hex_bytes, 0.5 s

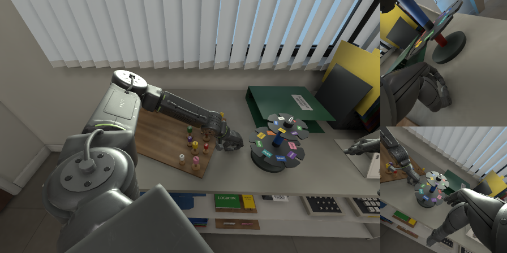R 379 307 176, -18 98 1, 8 0 100, 81, tips 13 -10 103, 18 89 104, 3 90 105, -11 90 102, -24 88 86. L 185 557 415, 7 100 1, -98 7 -20, 5, tips 14 -26 90, 16 -49 92, 6 -37 55, -8 -34 49, -18 -33 44. Base. Head 49 45. Camera 554, 0 70 71, 100 0 0

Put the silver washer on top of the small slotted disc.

8008008008008008000008008008008008008008008008008008008008008008007FB7FD763800800800FFF8008008008008008008007F37F8800800800800800800800800800800800
